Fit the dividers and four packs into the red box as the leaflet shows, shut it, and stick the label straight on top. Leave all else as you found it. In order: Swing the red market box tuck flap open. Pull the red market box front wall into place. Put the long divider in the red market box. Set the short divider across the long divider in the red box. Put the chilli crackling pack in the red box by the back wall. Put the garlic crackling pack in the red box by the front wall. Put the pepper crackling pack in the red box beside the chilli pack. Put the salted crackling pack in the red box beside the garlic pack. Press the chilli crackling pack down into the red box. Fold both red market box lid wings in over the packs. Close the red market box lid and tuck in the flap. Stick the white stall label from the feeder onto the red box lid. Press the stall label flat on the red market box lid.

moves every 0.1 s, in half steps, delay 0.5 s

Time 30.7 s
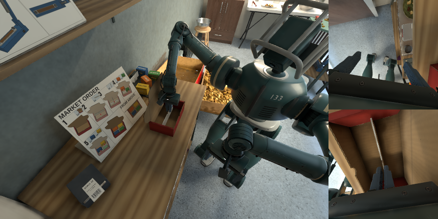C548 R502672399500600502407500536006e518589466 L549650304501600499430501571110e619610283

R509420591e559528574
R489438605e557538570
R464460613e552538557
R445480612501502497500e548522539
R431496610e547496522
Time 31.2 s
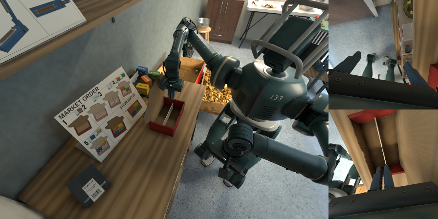C548 R506650405500600501407500536006e527587476 L549650304501600500430501571110e619610283

R424508607e532492511
R417516601e507506506
R413524596e488514502
R410530593
R406534590
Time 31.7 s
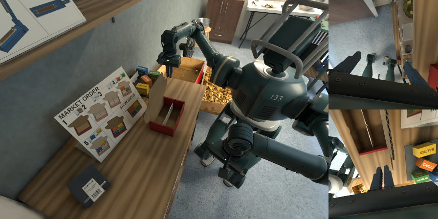C548 R501635433501600500407501536006e543596493 L549650304501600499430501571110e619610283

R406540584
R403546583
R404550580
R410552573
R437544552
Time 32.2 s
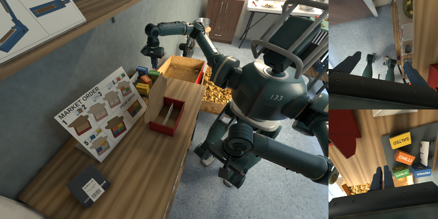C548 R479640460501600500407501536006e543598495 L549650304501600499430501571110e619610283

R465532531
R476520520
R476520516
R476522516501500502500
R478520515e481512484
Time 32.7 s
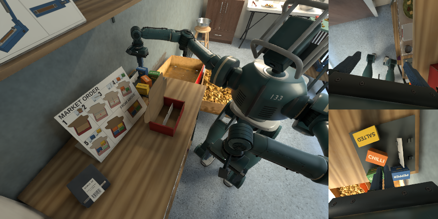C548 R454652481501600499407501536006e527609489 L549650304501600499430501571110e619610283

R480522514
R482534514
R483540511
R490526506
hold
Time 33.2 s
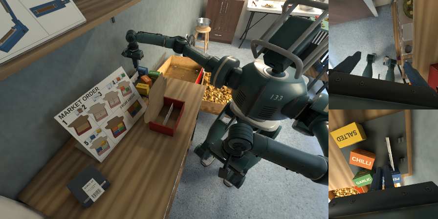C548 R446659487501600500407501537006e520617484 L549650304501600499430501571110e619610283

hold
hold
hold
hold
hold
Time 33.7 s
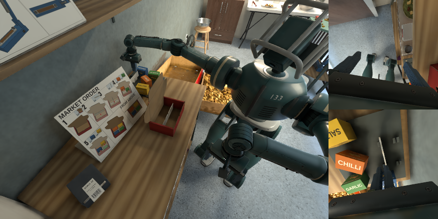C548 R442667490500600500407500537006e516618480 L549650304501600499430501571110e619610283

hold
R496528506500500500514
R494556511
R495564508
R499556503
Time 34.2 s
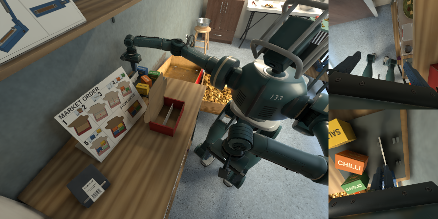C548 R442667490500600500407500537006e516618480 L549650304501600499430501571110e619610283

R500534500
hold
hold
hold
hold
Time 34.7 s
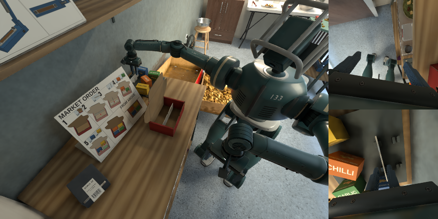C548 R441676492500600500407500537020e515620480 L549650304501600499430501571110e619610283

hold
R500500500499500498496
hold
R500500500500500500496
R500500500500500500496
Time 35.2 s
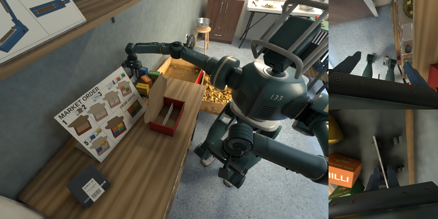C548 R441680492500600500407500537020e515622480 L549650304501600499430501571110e619610283

R500500500500500500496
R500500500500500500497
R500502500500500500497
R500500500
R500500500500500500497
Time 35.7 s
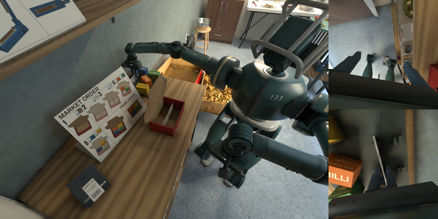C548 R441680492500600500407501537014e515621479 L549650304501600499430501571110e619610283

hold
hold
hold
hold
R500498500500500500505
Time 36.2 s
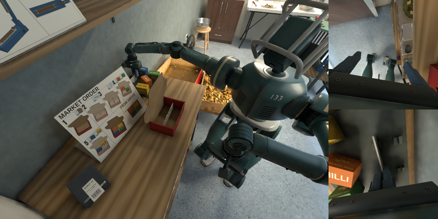C548 R441680492501600500407501537004e515621479 L549650304501600499430501571110e619610283

hold
R500500500
hold
hold
hold
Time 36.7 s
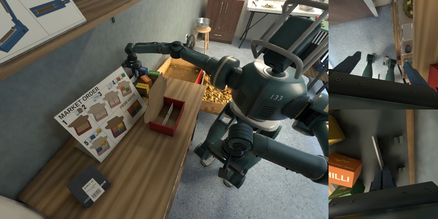C548 R441680492501600500407501537002e515621479 L549650304501600499430501571110e619610283

hold
hold
hold
hold
Re501490497
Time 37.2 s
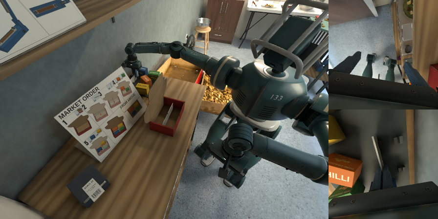C548 R441680492501600500407501537002e515621479 L549650304501600499430501571110e619610283

Re500480494
hold
R500496500e500482494
R501478502e500478494
R502456499e504476499
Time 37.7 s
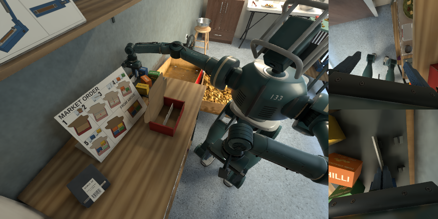C548 R441680492501600500407501537002e515621479 L549650304501600499430501571110e619610283

R510450494500504500500e514468508
R519450493500510500500e522458513
R530454488500512500500e534452521
R541458484500512500500
R548460481500514500500
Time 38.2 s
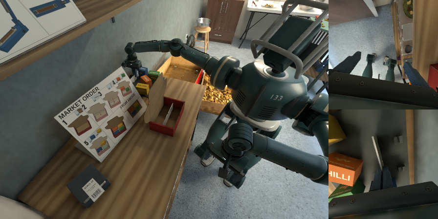C548 R441678492500600500407500537002e514616478 L549650304501600499430501571110e619610283

R552460480499514498500
R568452469499516498500
R589440459500520500500e582420513
R602436452500520500500e595418506
R604438447499520498500e593438507
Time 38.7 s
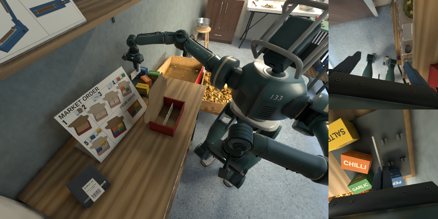C548 R447665489500600500410500544002e522604482 L549650304501600499430501571110e619610283

R602442441499520498500e588476522
R600442437499520498500e579510538
R600444431499520498500e564532544
R597448428499520498500e543542539
R594452421500520500500e526538528
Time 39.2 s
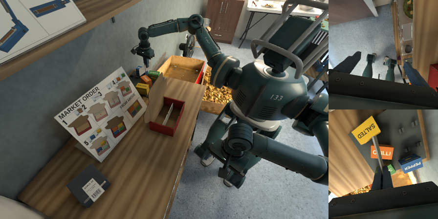C548 R468650479499600501419499559002e543585486 L549650304501600499430501571110e619610283

R587454415500522500500e511524517
R581462404500528500500e490506502
R572472393499534498500e476486488
R553488383497540499500e451474472
R532502374498546501500e428466457
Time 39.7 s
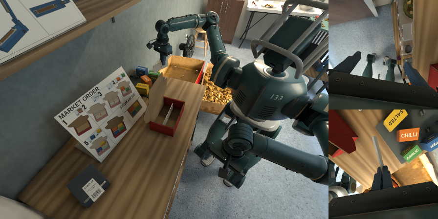C548 R496635461500600500432500573002e563587495 L549650304501600499430501571110e619610283

R506524373498552501500e410462440
R485544377498556501500e407462427
R467560388496558501500e414466417
R455574401496558501500e422474415
R452586420496554501500e427492421
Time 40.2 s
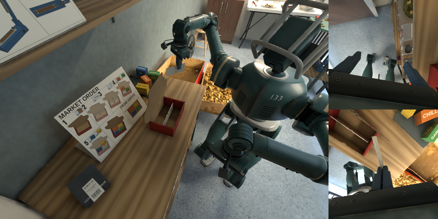C548 R517627435500600501456499590002e559587494 L549650304501600499430501571110e619610283

R454594436496546501500e436500428
R466584457496532501500e448510449
R483564479496520501500e459524477
R493538492e474522495
Re489510500
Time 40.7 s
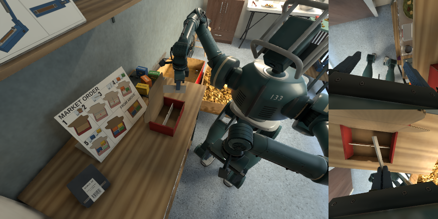C548 R513640404501600502508498600002e537576473 L549650304501600499430501571110e619610283

R499500496500500500500
hold
R500500500
hold
R499514498
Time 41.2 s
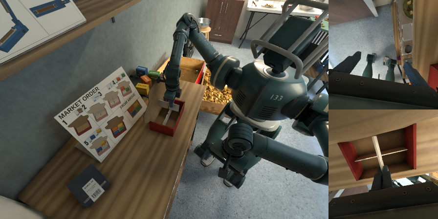C548 R505659395501600500535500594002e524579462 L549650304501600499430501571110e619610283

R496532495
R496546495500502500500
R499548496
R500544500
R500536500
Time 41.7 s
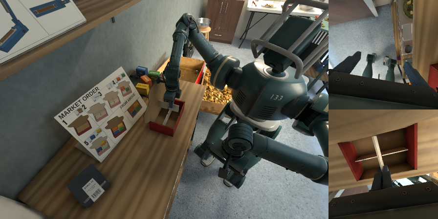C548 R505659394501600500535500594002e524579462 L549650304501600499430501571110e619610283

R500522500
hold
hold
hold
R500500500
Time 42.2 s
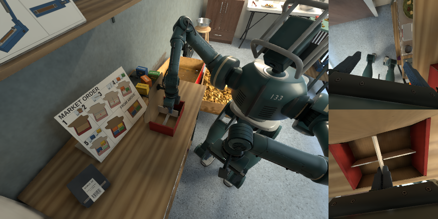C548 R505670394501600500536499593002e520581458 L549650304501600499430501571110e619610283

hold
R500504500
R500510500
R500512500
R500512500
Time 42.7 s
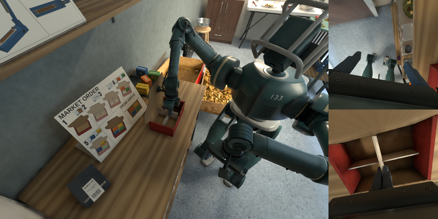C548 R505673394500600500536500593002e519581457 L549650304501600499430501571110e619610283

R500512500
R500510500
R500510500
R500512500
R500512500
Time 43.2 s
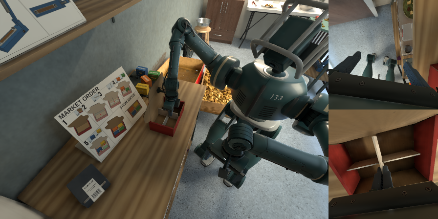C548 R505675393501600500536500593002e518582456 L549650304501600499430501571110e619610283

R500510500
R500510500
R500512500
R500512500
R500500500
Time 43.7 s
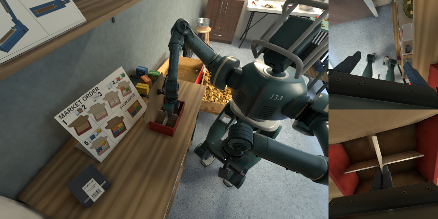C548 R505678394501600500536500593002e517583455 L549650304501600499430501571110e619610283

hold
hold
hold
hold
hold
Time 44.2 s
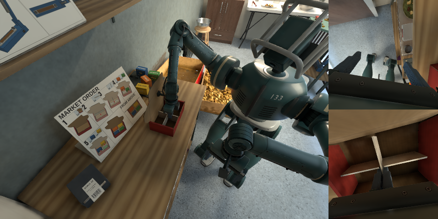C548 R505681393501600500536500593002e516583454 L549650304501600499430501571110e619610283

hold
R501500502
hold
R501500504
hold
R499498503
hold
R500500500
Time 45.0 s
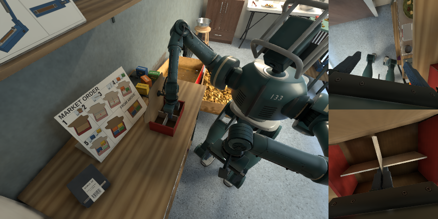C548 R505681394500600500536500593002e516583454 L549650304501600499430501571110e619610283

hold
hold
hold
R501500502
hold
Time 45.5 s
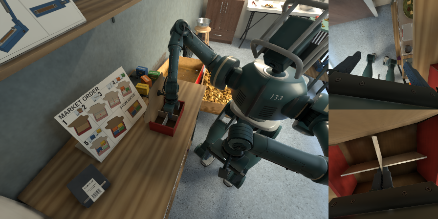C548 R505680394500600500536500593002e516583455 L549650304501600499430501571110e619610283

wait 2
R500500500500498500540
R500500500500498500540
R500500500500500500540
R500500500500502500540
R500500500500500500540
R500500500500500500540
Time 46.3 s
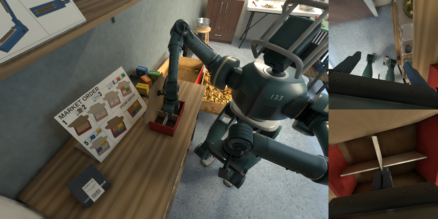C548 R505680394500600500536500593002e516583455 L549650304501600499430501571110e619610283

R500500500500500500540
R500500500500500500538
hold
hold
hold
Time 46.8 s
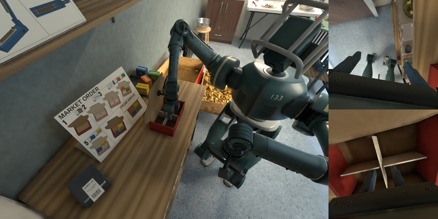C548 R505680394500600500536500593041e516583455 L549650304501600499430501571110e619610283

hold
R500486500
R500458500
R500436500
R501424502
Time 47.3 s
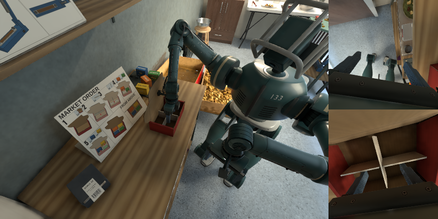C548 R505680394500600500536500593086e516583455 L549650304501600499430501571110e619610283

R503416514500494500500
R508404538501482502500
R509404563501476502500
R508416581499472503500e545548599
R500428594501470504500e553550593
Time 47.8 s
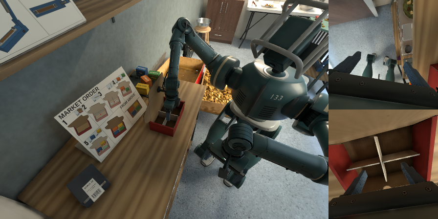C548 R505672395500600500536500593088e519582459 L549650304501600499430501571110e619610283

R491442604501468504500e578520573
R483450612501468502500e586512561
R468462617501468504500e573528555
R455478622501466504500e556538545
R442494621503466503500
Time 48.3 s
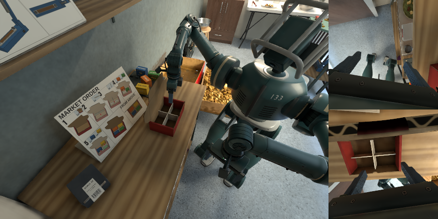C548 R507647407498600499520502598088e531586479 L549650304501600500430501571110e619610283

R432506617503468503500
R422520610503468503500
R415534602501468504500
R411550592501470504500
R410562582502470506500
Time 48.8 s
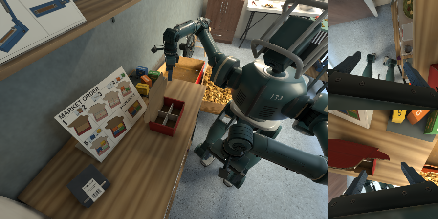C548 R501636437495600497488503599088e551594496 L549650304501600499430501571110e619610283

R417574567502472506500
R430578551501476504500
R453570533503484503500
R474554516503490503500
R490528508
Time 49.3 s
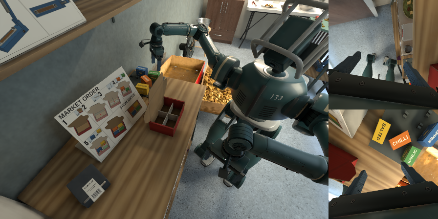C548 R480642465493600494459503591088e550603500 L549650304501600499430501571110e619610283

R497510503
hold
hold
R497526499500498500504
R495552498
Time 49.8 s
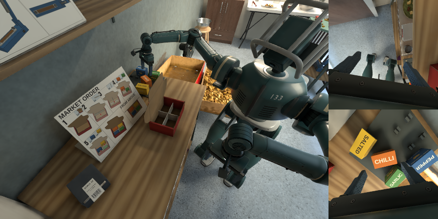C548 R464660477492599493442501581088e542610498 L549650304501600499430501571110e619610283

R495560498
R497550499
R500528500
hold
R500500500
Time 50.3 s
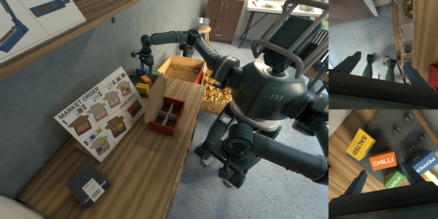C548 R464664477491599494441500581089e542610498 L549650304501600499430501571110e619610283

hold
R500500500500500500497
hold
hold
R500500500500500500497
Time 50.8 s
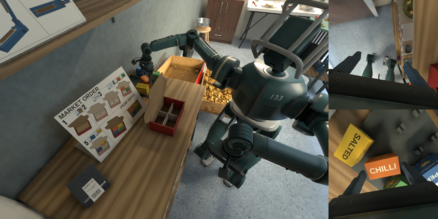C548 R463674477491599494441500581092e541612498 L549650304501600499430501571110e619610283

hold
R500500500500500500497
hold
R500500500500500500497
hold
R500500500500500500497
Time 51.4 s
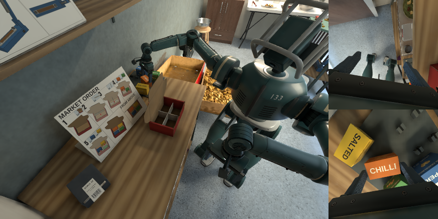C548 R463674477491599494441500581086e541612498 L549650304501600499430501571110e619610283

hold
hold
hold
R500500500500500500497
hold
hold
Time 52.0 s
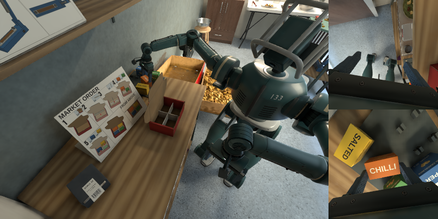C548 R463674477491599494441500581078e541612498 L549650304501600499430501571110e619610283

R504480499
R511462496
R534452487500504500500
R558452478500508500500
R582448468500512500500
R598444460500516500500
R603444451500520500500
R602446448499522498500
R600446442497524499500e560488505
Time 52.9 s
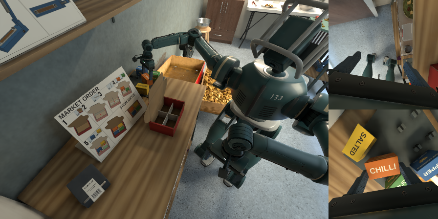C548 R466668475491599494442500581078e544609499 L549650304501600499430501571110e619610283

R595448435497528499500e540510508
R585450426499532498500e508520510
R573452416500534500500e482500498
R556460405500536500500e464468484
R539468401499536498500e451440468
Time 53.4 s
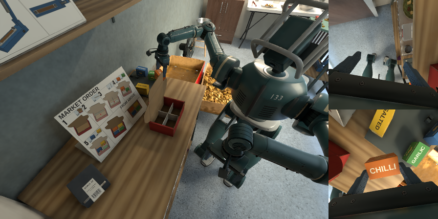C548 R492653464490599496456499590078e564601502 L549650304501600499430501571110e619610283

R513478396497536499500e437424449
R491488388497536499500
R474500388497530499500e393452428
R462508397496526501500e396470425
R452516403496526501500
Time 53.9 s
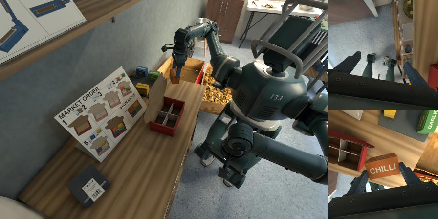C548 R514639443488599499485499599078e565599502 L549650304501600499430501571110e619610283

R440526401497524499500
R434536401497520499500
R433548410496518501500e433492404
R438552423496514501500e429520422
R455550451498510501500e445530453
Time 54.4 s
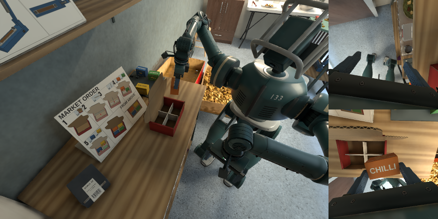C548 R511637415489599503515499599078e542582484 L549650304501600499430501571110e619610283

R473544474498506501500
R487524490
hold
hold
R500504500498500501500
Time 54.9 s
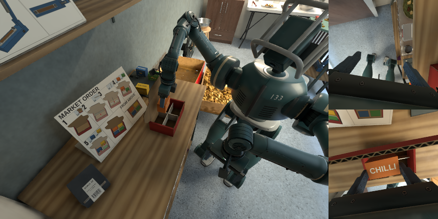C548 R495647391490599504533499594078e524576457 L549650304501600499430501571110e619610283

R500532500
R500562500
R500578500
R500576500
R500558500
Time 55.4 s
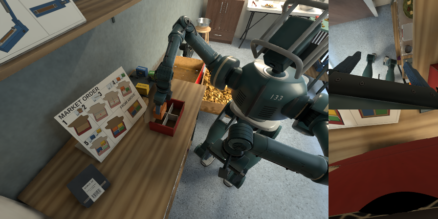C548 R491653387490599504536500593078e519579453 L549650304501600499430501571110e619610283

R500538500
R500518500
hold
hold
R500500500500500500505
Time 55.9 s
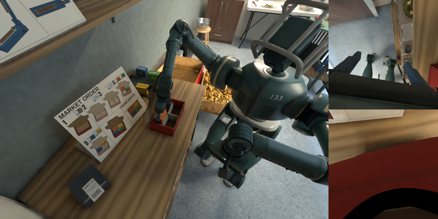C548 R491669387490599504536500593078e515583450 L549650304501600499430501571110e619610283

hold
hold
hold
R500496500
R500474500
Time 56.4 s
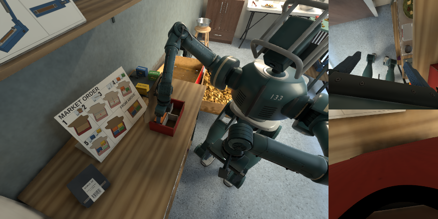C548 R491674387490599504536500593078e514584449 L549650304501600499430501571110e619610283

R500446500
R507424506500496500500
R515410518500492500500
R530406538500482500500
R538406560502472499500
R538418582502460499500
